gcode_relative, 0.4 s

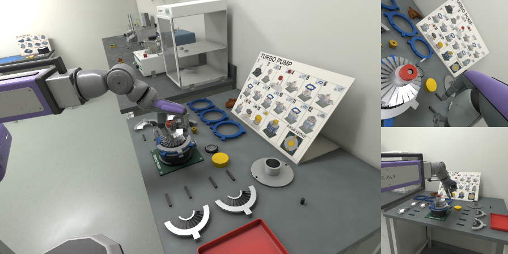R 622 -281 153, -4 -26 -97, 98 -20 1, 11, tips 15 26 122, 15 69 123, 6 35 86, -8 32 76, -18 32 67. Base. Camera 401 -760 516, 41 73 -54, 83 -54 -11

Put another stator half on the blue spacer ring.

G91 G1 X27.6 Y54.1 Z28.4 A-1.5 B0.5 C0.3 S11.4
M100 (little) -0.2 -0.1 3.3
